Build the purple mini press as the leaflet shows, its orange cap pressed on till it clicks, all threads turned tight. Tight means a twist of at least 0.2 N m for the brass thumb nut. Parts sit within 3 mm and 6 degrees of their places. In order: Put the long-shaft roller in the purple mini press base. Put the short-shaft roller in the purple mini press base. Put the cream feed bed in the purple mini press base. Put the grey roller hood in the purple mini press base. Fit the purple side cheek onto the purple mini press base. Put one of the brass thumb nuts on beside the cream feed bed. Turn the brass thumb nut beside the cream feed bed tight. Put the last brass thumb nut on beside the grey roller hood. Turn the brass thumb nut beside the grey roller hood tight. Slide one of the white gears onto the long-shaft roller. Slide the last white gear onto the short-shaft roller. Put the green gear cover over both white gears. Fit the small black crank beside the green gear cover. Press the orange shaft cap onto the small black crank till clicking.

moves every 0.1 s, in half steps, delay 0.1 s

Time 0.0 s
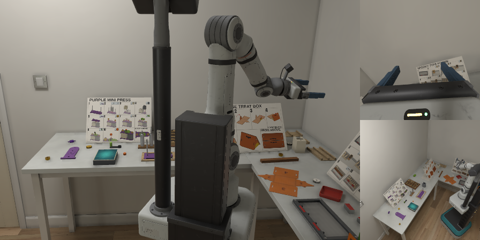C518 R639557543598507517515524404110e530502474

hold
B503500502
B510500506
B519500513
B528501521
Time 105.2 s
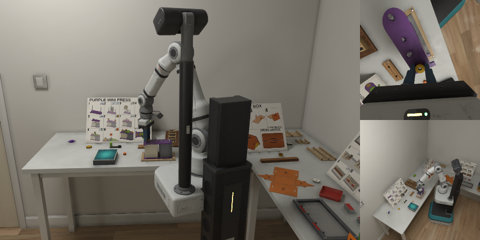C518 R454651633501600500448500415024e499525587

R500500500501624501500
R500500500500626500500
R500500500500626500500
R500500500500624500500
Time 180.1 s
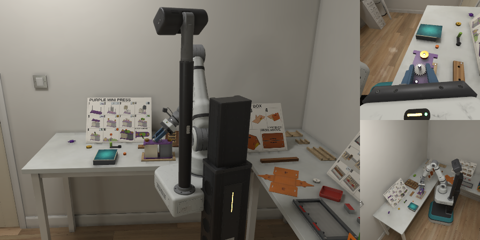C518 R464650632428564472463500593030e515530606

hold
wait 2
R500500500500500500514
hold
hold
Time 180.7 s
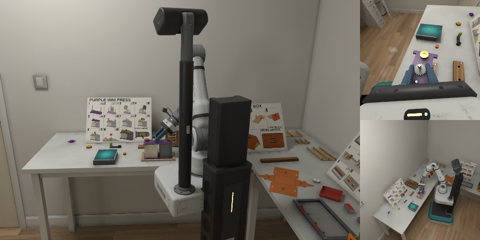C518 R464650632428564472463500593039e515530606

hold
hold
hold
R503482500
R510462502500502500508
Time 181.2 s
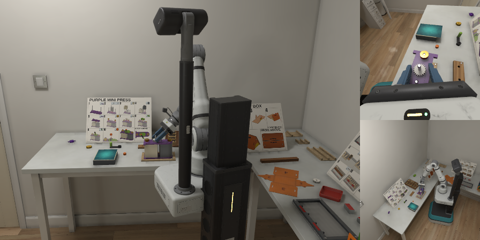C518 R464648632429564472463500593044e516529605

R535454508500512500500
R566456515500522500500
R597460521500532500500
R615462523500538500500
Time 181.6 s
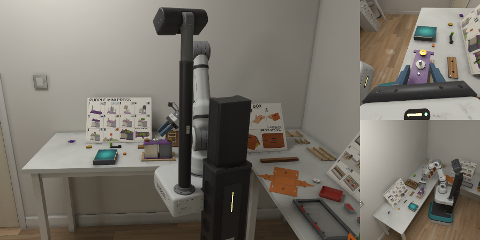C518 R476640635425564482477500597052e524524594

R625466522500542500500
R628470522499542501500
R631474522500544500500
R632476518500544500500
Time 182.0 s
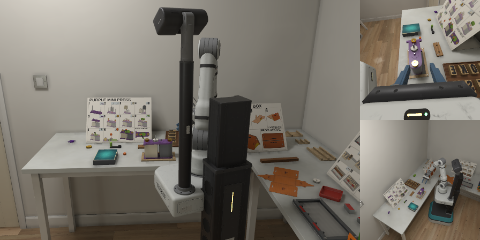C518 R503633640423563506507500600052e533521583

R634478514500546500500
R636480510499548499500
R637484505499550499500
R637486497499552499500
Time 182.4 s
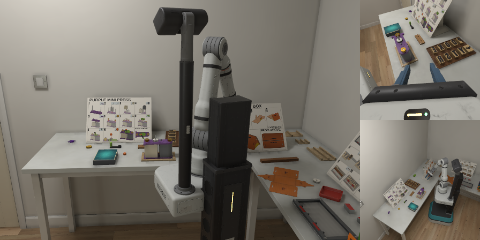C518 R531629642429563531540500592052e537520576

R638490489500552500500
R638494480500554500500
R637502470499556499500
R636506460497558497500
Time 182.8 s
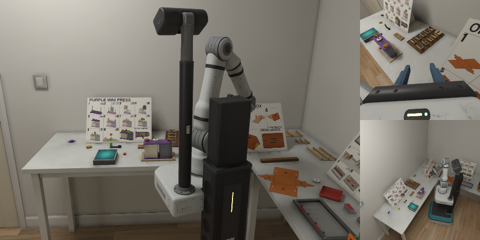C518 R562628637449563558575501566052e541520571

R632512450497560497500
R628516443499560499500
R625524437499560499500
R622530431497560497500
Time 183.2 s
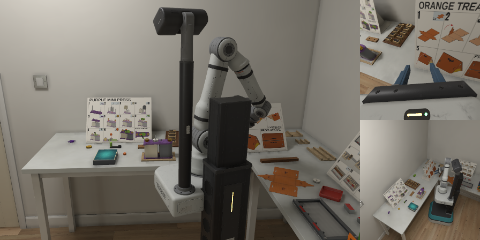C518 R585630627473564572594501534052e545520567

R621534427496562498500
R618538424496562498500
R617542423496562498500
R614544420497562500500
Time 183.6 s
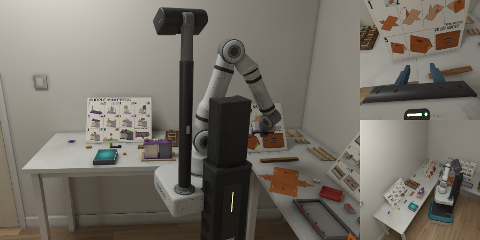C518 R610638611506565575600500492052e554522563

R613544416497562500500
R610546413497562500500
R609546411496562501500
R607546410496562501500
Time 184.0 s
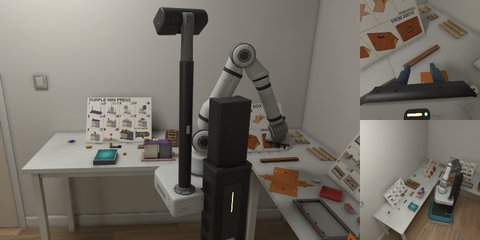C518 R632647594537566565587501450052e566526559

R606544408497560500500
R603544408497560500500
R595544411496558501500
R584544420497552503500
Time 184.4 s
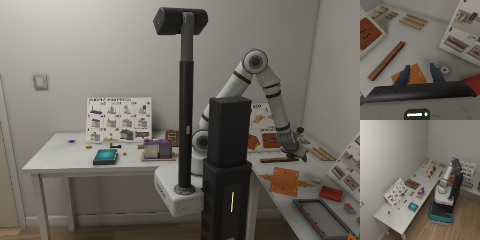C518 R653656575559568544559501419052e578532555

R568540436499542501500
R552538451499532499500
R532530470499520499500
R516524485499510501500
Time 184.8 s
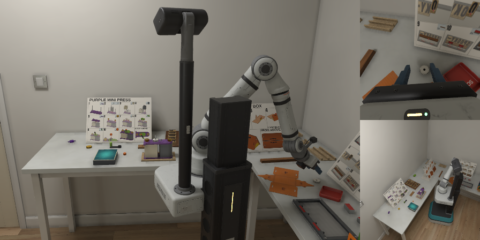C518 R665663565567568529539501408052e587539553

R506512495
R501504499499502499500
hold
hold
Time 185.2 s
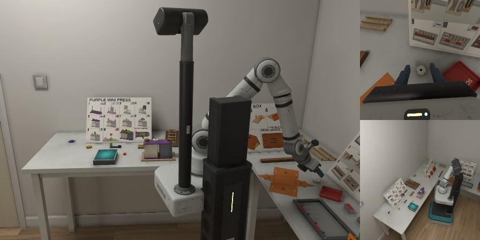C518 R665665564568568527537500407052e588540553

hold
R506512500
R510528502
R513540502
R508542503
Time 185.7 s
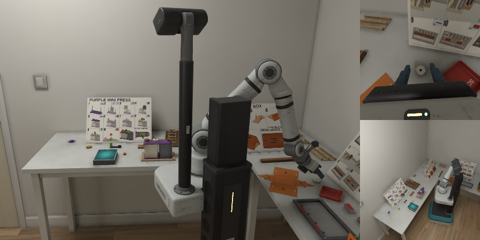C518 R667669564568568527537500407052e592543553

R504532502
R503520500
R501508499
R500504500
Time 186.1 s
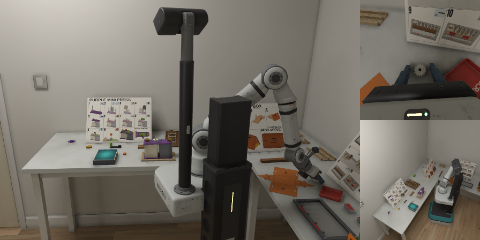C518 R668675564568568527537500407052e596547553

hold
R499500501500500500460
R500500500500500500460
R500500500500500500460
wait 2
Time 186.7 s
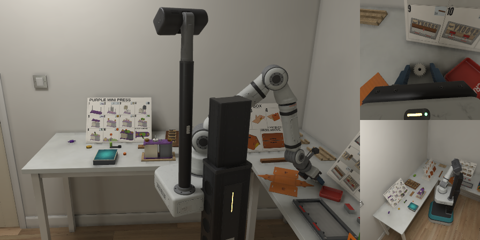C518 R668675564568568527537500407052e597547553

hold
R500498500500500500460
R500498500500500500461
hold
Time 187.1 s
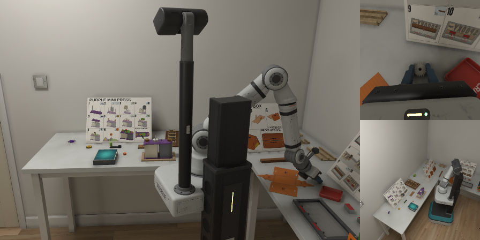C518 R668675564568568527537500407030e597547553

hold
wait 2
R493484507500496500500
R483468514500490500500
R459462530501476499500
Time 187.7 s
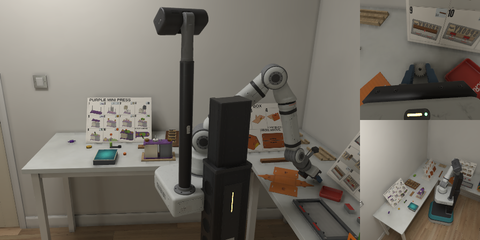C518 R666672566567568529540500408030e594545553

R436466546503460497500
R412470564503446497500
R396472576503438497500
R390476584501434499500
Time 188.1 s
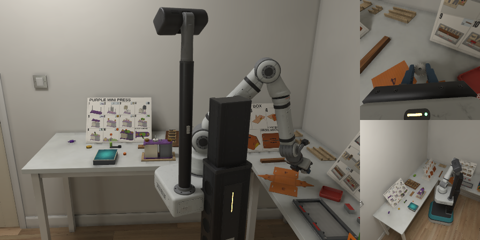C518 R649665578554566551569500427030e586538553

R389478586501430499500
R386480586503430500500
R384478584501432501500
R386478583501432501500
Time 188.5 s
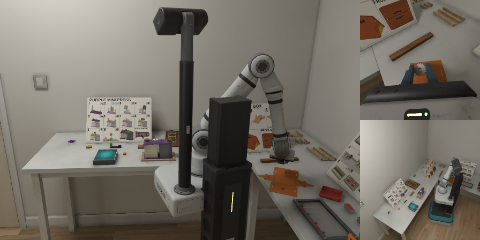C518 R626661595525566571594499467030e580534556

R384478581501430501500
R383478580501430501500
R382478579501432501500
R382476576501432501500
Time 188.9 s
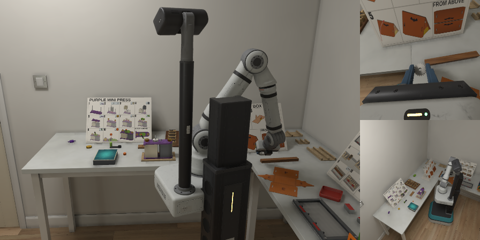C518 R602656611489566574599500515030e575531565

R380476571501432501500
R378476566501432501500
R374478561503432503500
R370478554503432503500
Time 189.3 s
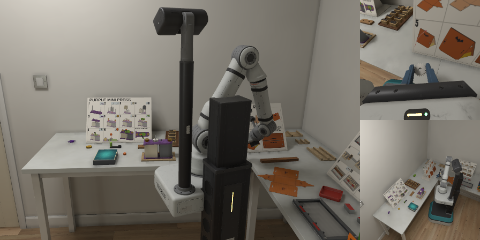C518 R577651625455565561581500559030e567528576

R367478546503432503500
R364476537501436501500
R363476527501438501500
R361478519500440500500
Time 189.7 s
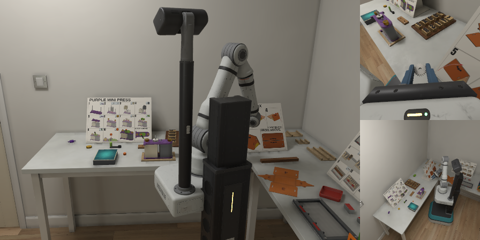C518 R550647632432565535546500589030e556526585

R362480511500444500500
R361480504500446500500
R363482497500448500500
R364484493501450499500
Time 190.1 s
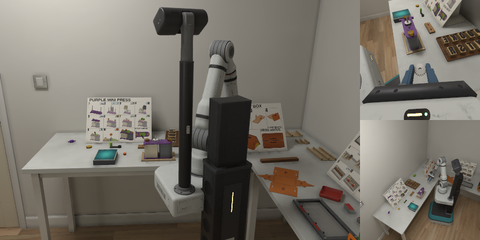C518 R521643633425566506508501600030e542524589

R364484490500452497500
R372488489500456497500
R383492489500460500500
R404498489500468500500
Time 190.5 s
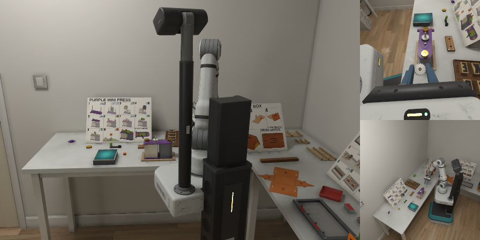C518 R496641631429568482476501597030e530523591

R425504491500474500500
R452510493500484500500
R475512496500492500500
R490508498
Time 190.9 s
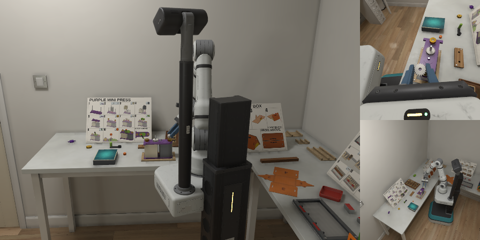C518 R485643629433569473464501593030e525524595

hold
hold
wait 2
R487500504
R471502508
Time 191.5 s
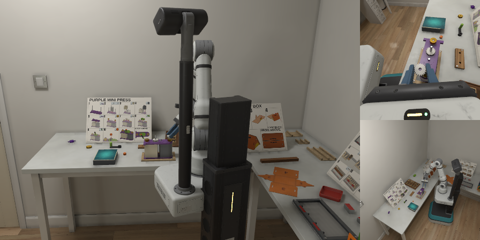C518 R484643629433569473464501593030e525524595

R454506513501498501500
R447510517
R456512514
R471510508
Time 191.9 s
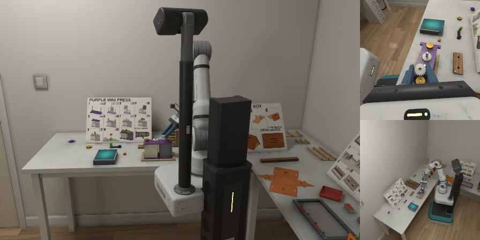C518 R475645632433569473463500593030e520526599

R486508502
hold
R499502501
hold
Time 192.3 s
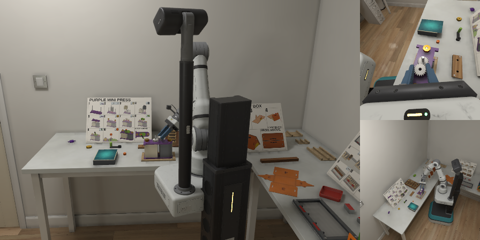C518 R472647633432568473463500593030e519527601

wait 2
R501502499
R500506500
R500508500
R500506500
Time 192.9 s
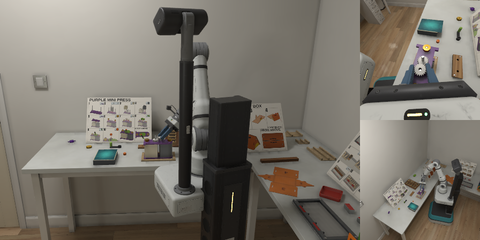C518 R472648633432568473463500593030e519527602

R500504500
R500504500
R500504500
R500506500
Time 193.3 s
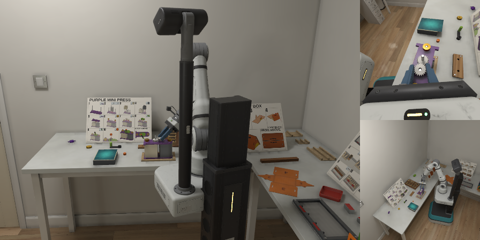C518 R472649633432568473463500593030e519528603

R500508500
R500510500
R500508500
hold
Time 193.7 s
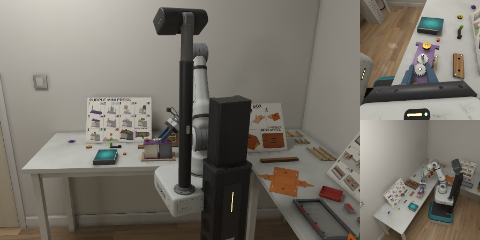C518 R472650633432568473463500593030e519528604

R500500500
hold
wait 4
R500500500500500500514
hold
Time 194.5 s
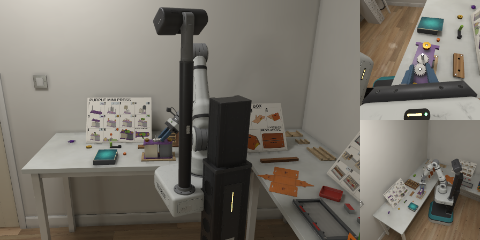C518 R472650633432568473463500593030e519528604

hold
hold
hold
hold
R500480500
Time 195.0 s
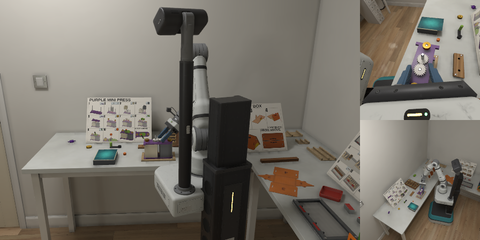C518 R472650633432568473463500593044e519528604

R505462506500500500522
R522456529500502500500
R541464558500504497500
R558476585502504496500
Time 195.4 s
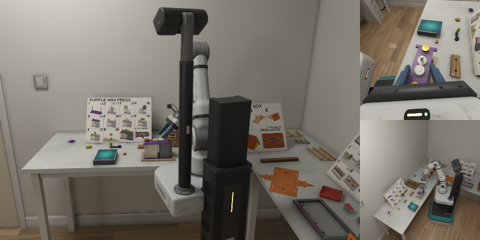C518 R476642639432569474464500593064e522526600

R571486601502504496500
R579494610503506494500
R583498611503508492500
R585500607503510489500
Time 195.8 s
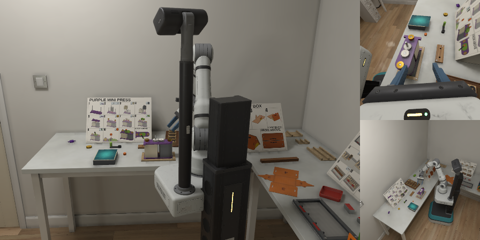C518 R490640658434572477467500595066e528531609

R586504606505512487500
R589510606505514485500
R590514605505514485500
R592520603505514485500
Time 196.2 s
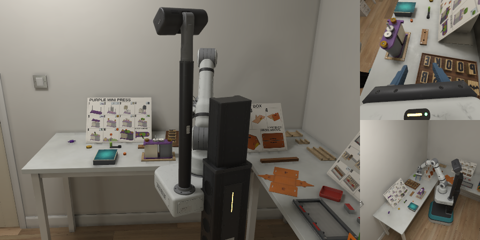C518 R508641680439578484476501597066e534537619

R592526603503516483500
R590532602505518482500
R590536602505518482500
R590540599503518483500
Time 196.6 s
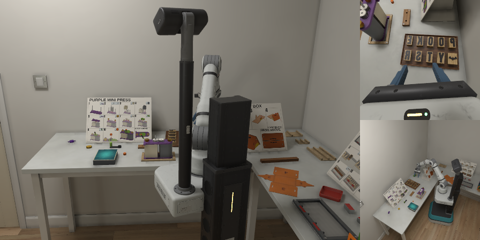C518 R527647701448585493487501599066e541548630

R591542596501520483500
R585544590501520483500
R575544583502518484500
R559544565502514487500
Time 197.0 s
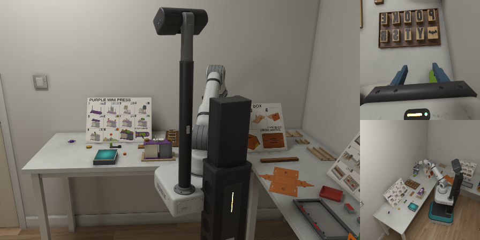C518 R546655720457591499500501600066e548563641

R544542549500512492500
R526534528500508494500
R512524513
R501512504
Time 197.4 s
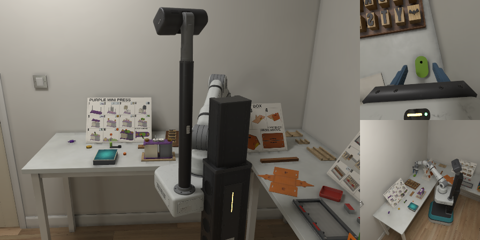C518 R554663729463593501507502600066e551572646

hold
hold
R500498500
hold
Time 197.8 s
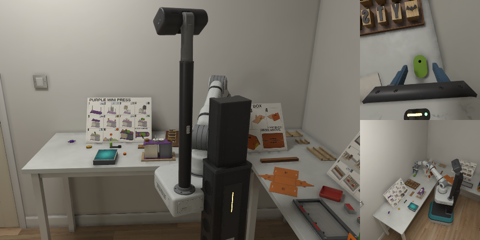C518 R554664729463593502507501600066e551573646

hold
hold
R497508500
R494518500500498500500
R494532500500496500500
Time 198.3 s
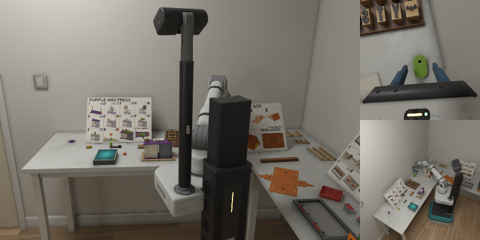C518 R554666729463593501507501600066e551573647

R494542500
R494540500
R494532500
R497520500
